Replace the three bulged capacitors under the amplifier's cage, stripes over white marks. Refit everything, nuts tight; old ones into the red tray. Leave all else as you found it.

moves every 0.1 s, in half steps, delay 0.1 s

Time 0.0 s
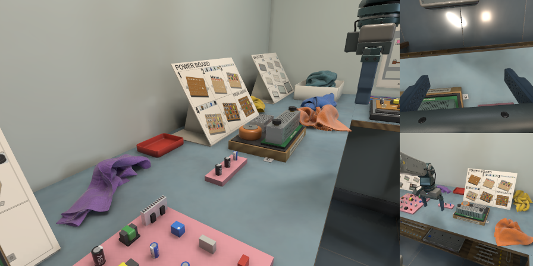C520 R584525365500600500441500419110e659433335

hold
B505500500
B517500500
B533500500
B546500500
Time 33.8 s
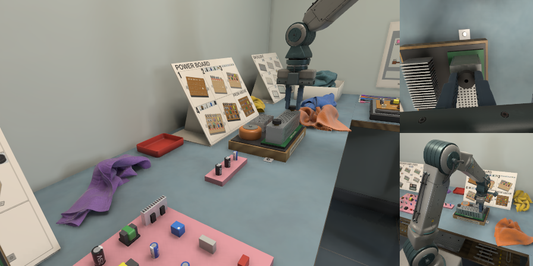C520 R581550441500600499587500451023e628442386

R502496501502382501500
R500492500502382501500
R500494500500388500500
R500496500500426500500
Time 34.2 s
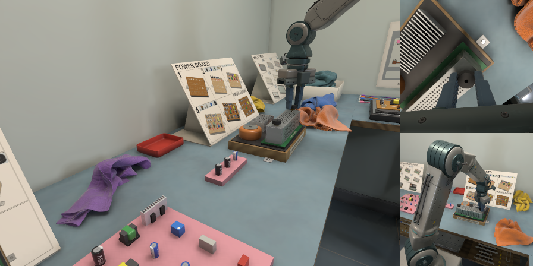C520 R581549441500600500593500536023e632442389

hold
R500500500500496500500
hold
R500498500500500500500
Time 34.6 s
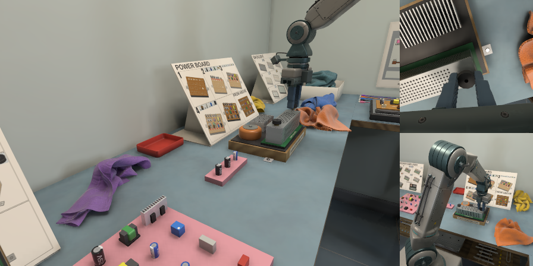C520 R581549441500600500577500564023e634442390

R500488500
R501476498500502500500
R514464499500516500500
R531458503500536500500
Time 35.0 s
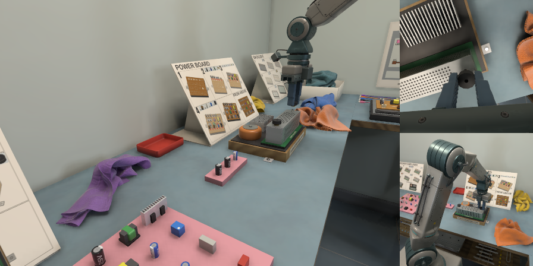C520 R581546441500600500578500563023e634442388

R546470505500566500500
R553490504498592499500
R552500506498602499500
R550502507500604500500
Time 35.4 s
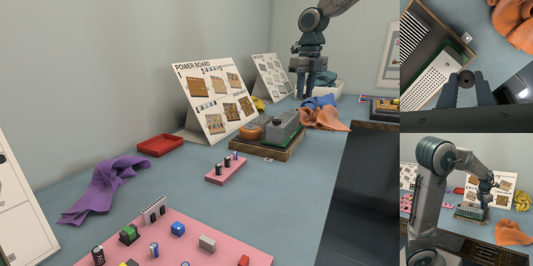C520 R591541442500600500599500513023e637438382

R547506503500606500500
R545512504500606500500
R542520504500606500500
R537526504498606499500
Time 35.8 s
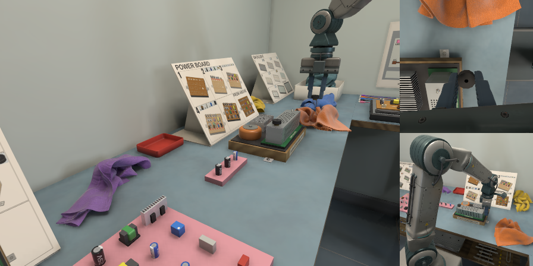C520 R601542443500600500580501440023e638437378

R529534502498606499500
R524540503500606500500
R515544502500606500500
R509546501500604500500
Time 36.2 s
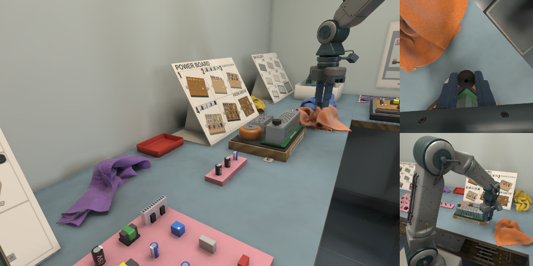C520 R607550443500600500513500401023e637438379

R503558499500602500500
R502568501500596500500
R500574500500564500500
R500574500500528500500
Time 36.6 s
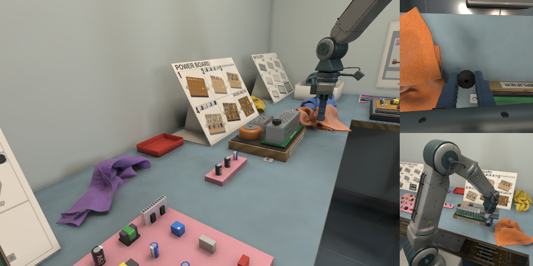C520 R608563443500600500445500416023e631441385

R500556500500508500500
R500534500
R501514498
hold
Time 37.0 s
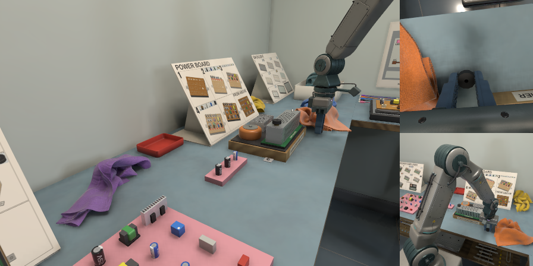C520 R608574443500600500440500420023e627445393

R500500500
hold
R499500502500502500514
R500500500500502500513
hold
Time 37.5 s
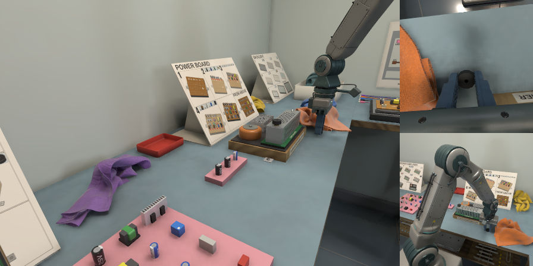C520 R608574443500600500439500420028e627445393

hold
hold
hold
R500476500
R500450500500502500500
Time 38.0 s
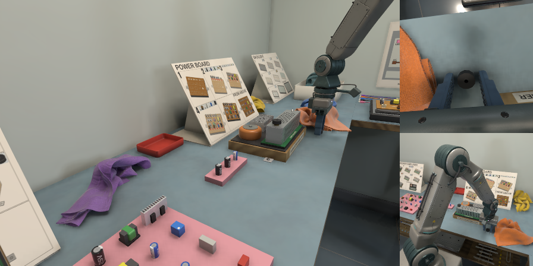C520 R608574443500600500439500421036e627445393

R500428500500514500500
R500420500500530500500
R498416499500552500500
R497416498500572500500
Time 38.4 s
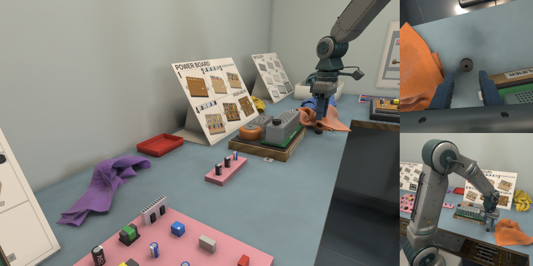C520 R608558443500600500427500431036e630440384

R490424494500588500500
R481432486498596499500
R466448475497598501500
R454462467499600502500
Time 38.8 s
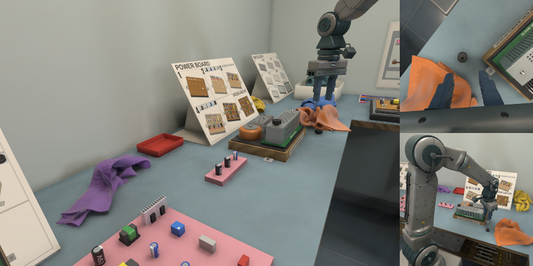C520 R605542441500600500401500490036e633436374

R446478462500600500500
R442490460500600500500
R442498457500600500500
R443500458499600502500
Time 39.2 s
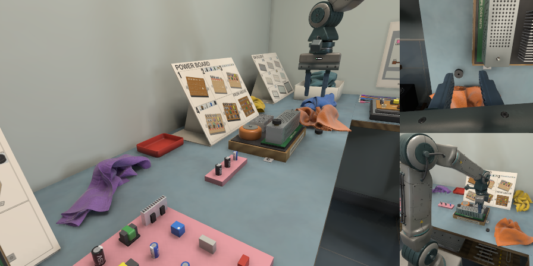C520 R593538433500600500419500559036e632435368

R443500458499600502500
R442500457499602502500
R442500457500600500500
R442500457500600500500
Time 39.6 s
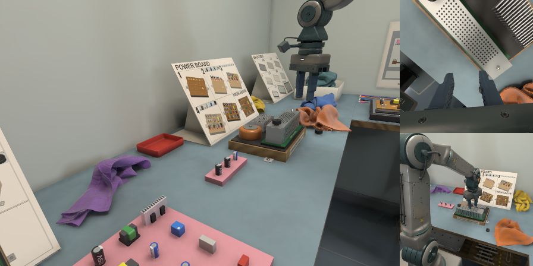C520 R581538424500600500481500598036e629435365

R435500456499600502500
R435500453499594502500
R448500462500566500500
R464502474500536500500
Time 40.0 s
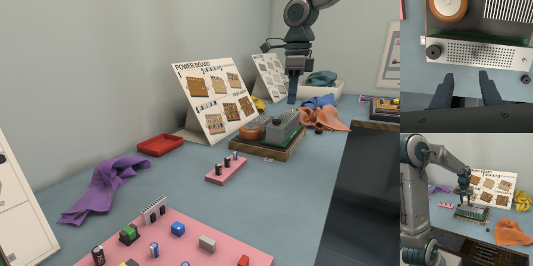C520 R568538414500600500547500588036e624436362

R474502482499522502500e471504478
R475502483499518502500e457508460
R473500479500518500500e451512449
R472498481500516500500e453514450
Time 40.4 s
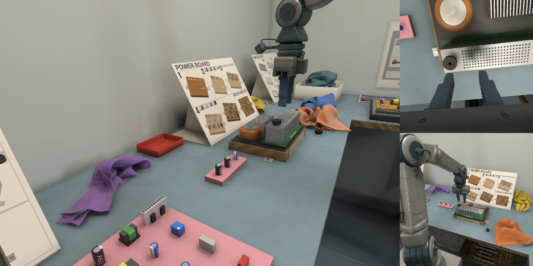C520 R562539410500600500562500579036e618437358

R472498481500510500500e462514458
R475498483500506500500e472512469
R487500490
R495500497
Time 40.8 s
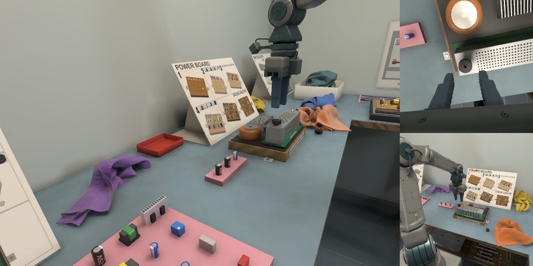C520 R556538406500600500568500574036e609440349

hold
hold
R502512501
R503526502e481508493
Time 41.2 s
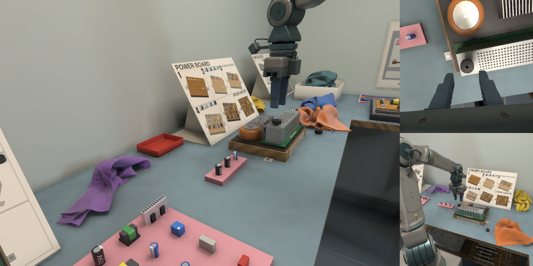C520 R556538406500600500568500574036e609440348

R502544501e461518483
R500554500e451526480
R499548502e461522488
R501532503
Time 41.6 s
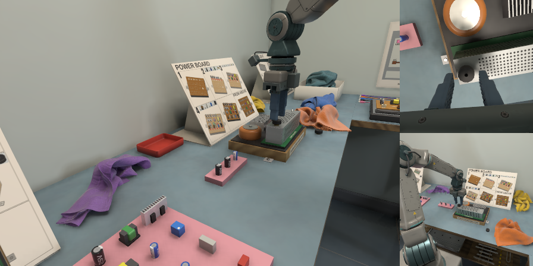C520 R556548407500600500568500574036e602444346

R502514501
hold
hold
R500500500
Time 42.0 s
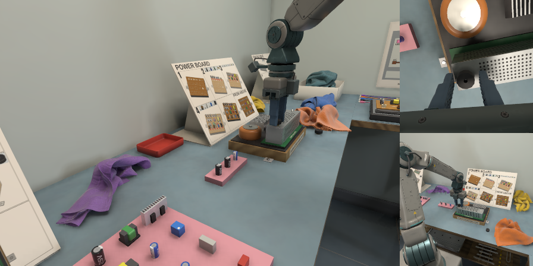C520 R556551407500600500568500574036e599445345

R500500500500500500480
hold
hold
R502500501
R502500501500492500500
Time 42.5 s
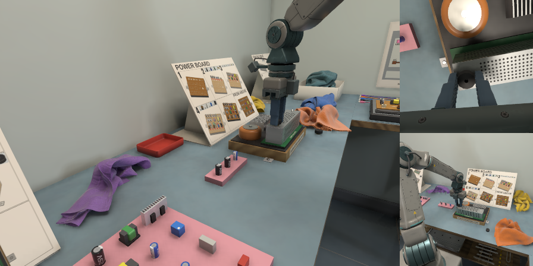C520 R556551407500600500568500574025e599445345

R502500501500452500500
R502500501500408500500
R502500501500386500500
R502500501500382500500
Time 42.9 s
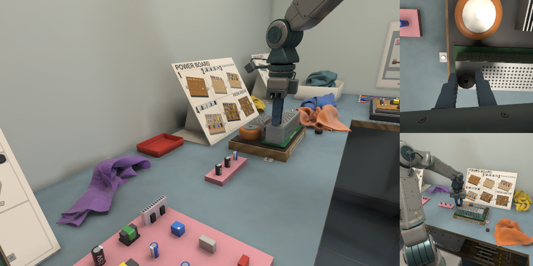C520 R556551407500600500539500592025e601444348

R502500501500382500500
R502500501502382501500
R502500501502382501500
R502500501500382500500
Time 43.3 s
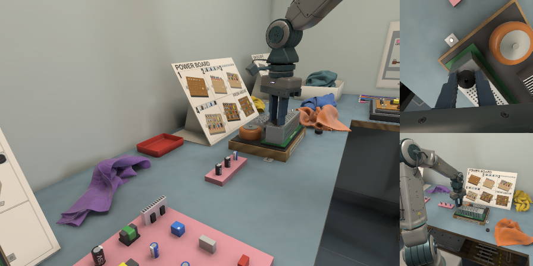C520 R556551407500600500454500589025e606442354

R502500501500382500500
R502500501500382500500
R502500501500382500500
R502500501500384500500
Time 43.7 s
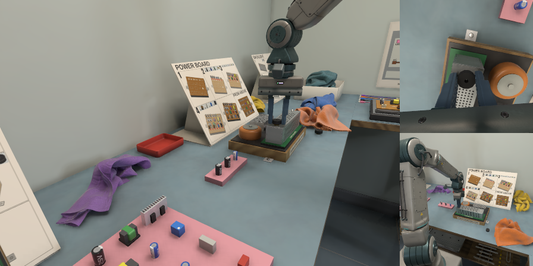C520 R556551407500600500403500522025e609441359

R502500501500384500500
R502500501502382501500
R502500501502382501500
R502500501500382500500
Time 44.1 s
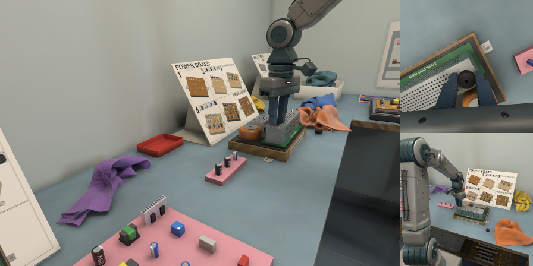C520 R556551407500600500420500440025e612440363

R502500501500382500500
R502500501500382500500
R502500501501382498500
R502500501501384498500
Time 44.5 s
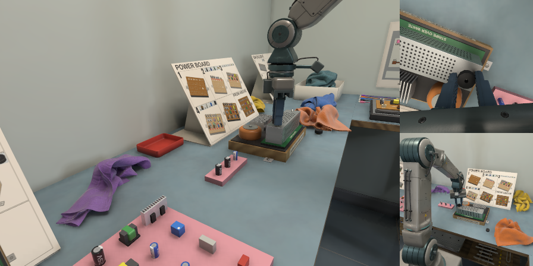C520 R556551407500600500495500400025e614440367

R502500501502384501500e505500508
R502500501502382501500
R502500501502382501500
R502500501502382501500
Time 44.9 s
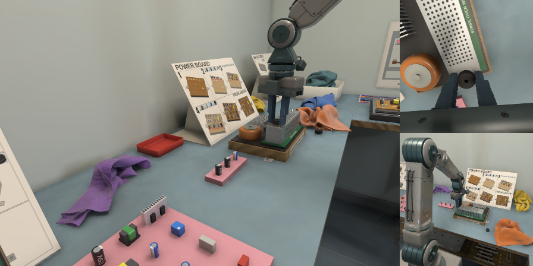C520 R556551407500600500573500431025e616439369

R502500501502382501500
R502500501502382501500
R502500501500382500500
R502500501500388500500
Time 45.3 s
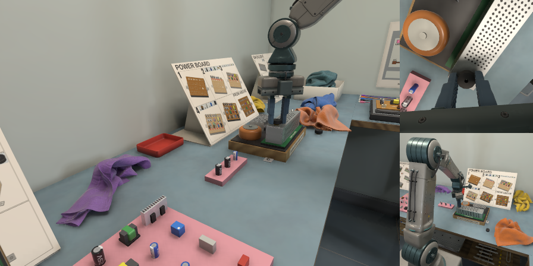C520 R556551407500600500599500511025e618440372

R502500501500416500500
R502500501500444500500
R502500501500458500500
R502500501500462500500
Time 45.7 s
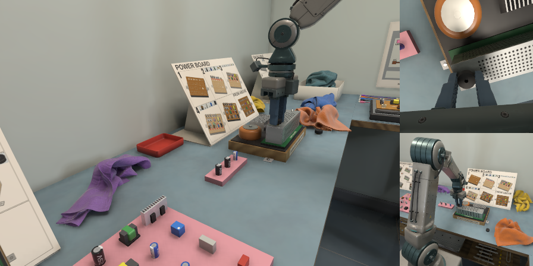C520 R556551407500600500573500569025e619440375

R502500501500464500500
R502500501500464500500e513504522
R502500501500476500500e515504525
hold
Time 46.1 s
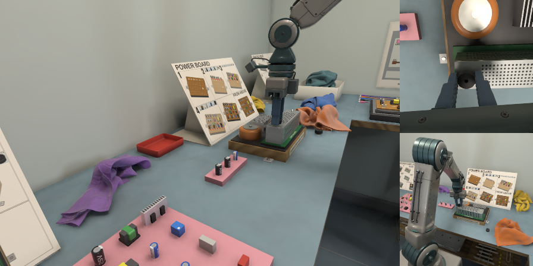C520 R556551407500600500551500586025e621440378

hold
hold
R502500501500502500515
R502500501500502500512
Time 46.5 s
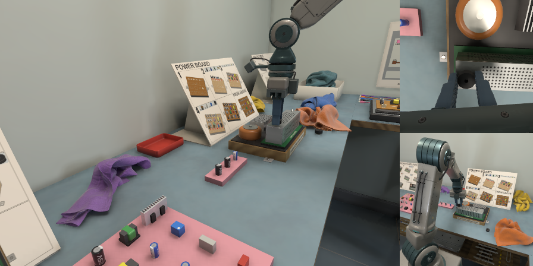C520 R556551407500600500547500588025e622441379

hold
hold
R498500499500522500500
R500500500500566500500
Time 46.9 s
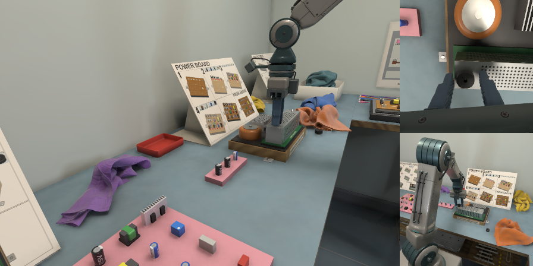C520 R556551407500600500549500587037e622441379

R500500500500602500500
R500500500500616500500
R500500500500618500500
R500500500500618500500
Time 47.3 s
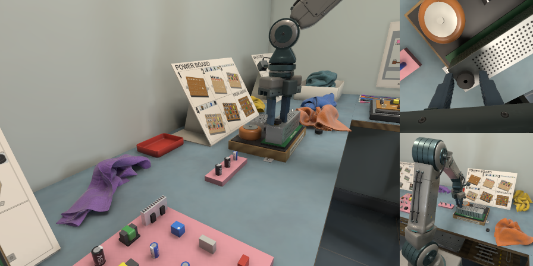C520 R556551407500600500595500531037e620440376

R500498500500618500500
R500498500500618500500
R500500500500618500500
R500500500500616500500
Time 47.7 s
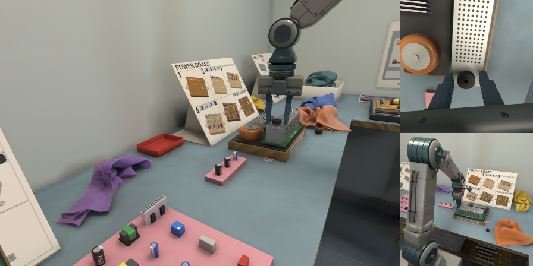C520 R556551407500600500585500447037e618440373

R500500500500616500500
R500500500498618499500
R500500500498618499500
R500500500500618500500
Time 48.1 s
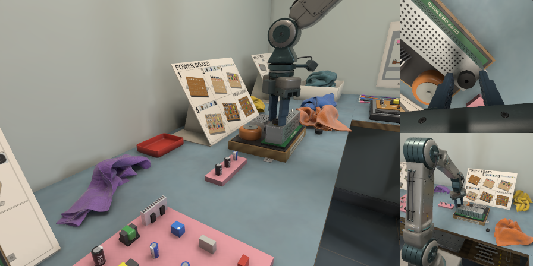C520 R556551407500600500515500401037e616439370

R500500500500618500500
R500500500500616500500
R500500500500616500500
R500500500500618500500
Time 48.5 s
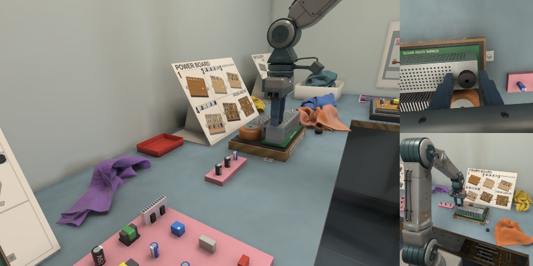C520 R556551407500600500434500425037e614440367

R500500500500618500500
R500500500500618500500
R500498500499618502500
R500500500500616500500
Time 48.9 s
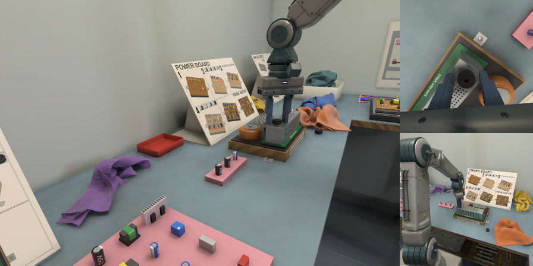C520 R556551407500600500400500502037e612440363

R500500500500616500500
R500500500500618500500
R502500501500618500500
R500500500500618500500
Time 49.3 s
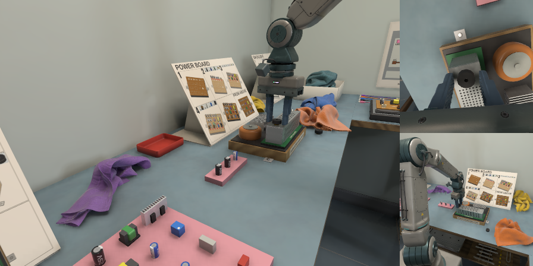C520 R556551407500600500437500578037e610440360

R500500500500618500500
R500500500500616500500
R500500500500616500500
R500500500500618500500
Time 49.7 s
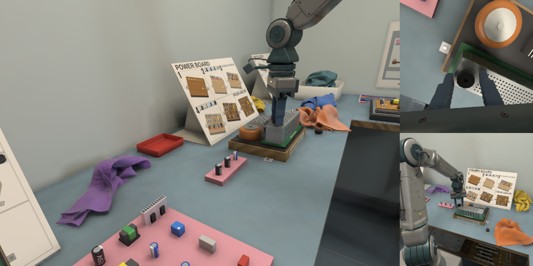C520 R556551407500600500519500598037e607441356

R500500500500596500500e478510468
R500500500500550500500
hold
hold
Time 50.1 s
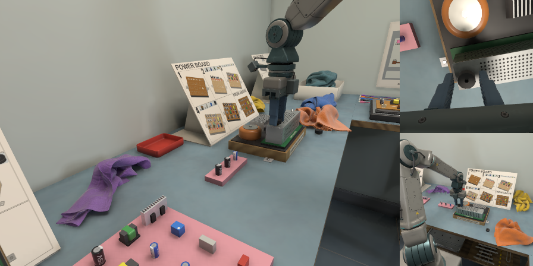C520 R556550406500600500568500574037e603443350

hold
R500500500500500500479
hold
hold
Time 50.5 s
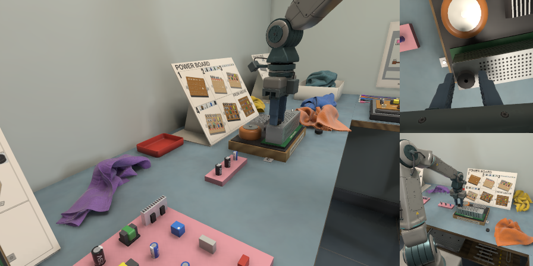C520 R556550407500600500568500574023e603443350

hold
R502500501500478500500
R502500501500432500500
R502500501500396500500
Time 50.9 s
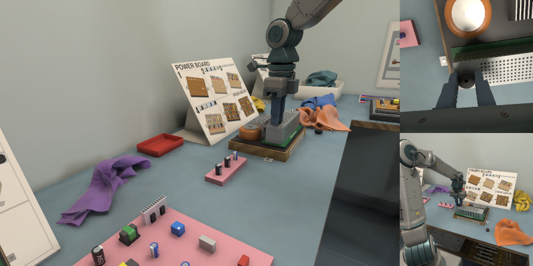C520 R556550407500600500558500582023e603443351

R502500501500384500500
R502500501500382500500
R502500501502382501500
R502500501502382501500
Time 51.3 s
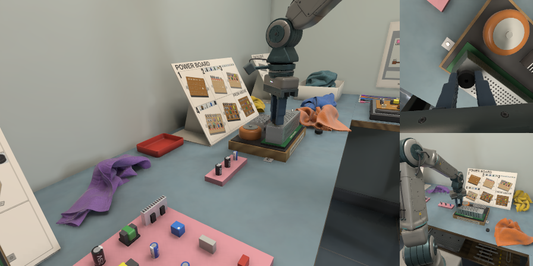C520 R556550407500600500477500597023e607441356

R502500501500382500500
R502500501500382500500
R502500501500382500500
R502500501500382500500
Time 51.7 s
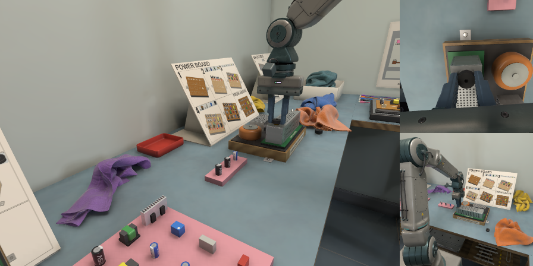C520 R556550407500600500411500545023e610440360

R502500501502382501500
R502500501502382501500
R502500501500382500500
R502500501500382500500
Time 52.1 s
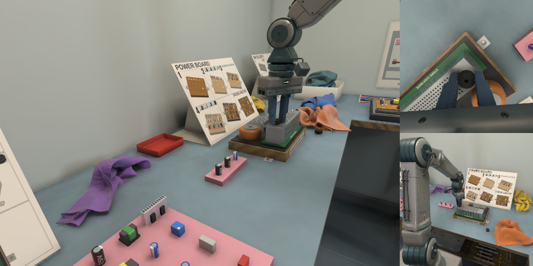C520 R556550407500600500408500461023e612440364

R502500501500382500500
R501500503500382500500
R501500503500382500500
R502500501502384501500
